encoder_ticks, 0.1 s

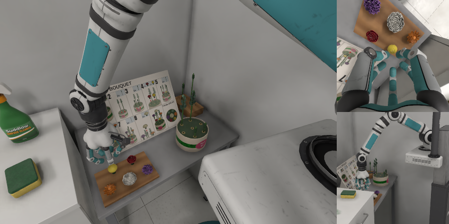R joints -47 51 96 0 33 -37, 440 405 127, 0 0 -100, 11 99 0, 35, tips 0 -26 146, 24 -8 146, 15 21 147, -15 21 146, -24 -8 147. Torso joints 797. Camera 20 334 628, 73 -27 -62, -33 -94 2
1516,2628,3136,2049,2429,1627,35,0,-26,146,24,-8,146,15,21,147,-15,21,146,-24,-8,147,797

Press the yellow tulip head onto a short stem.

1516,2659,3125,2049,2408,1627,43,0,-30,146,28,-10,147,17,24,147,-17,24,146,-29,-10,147,797
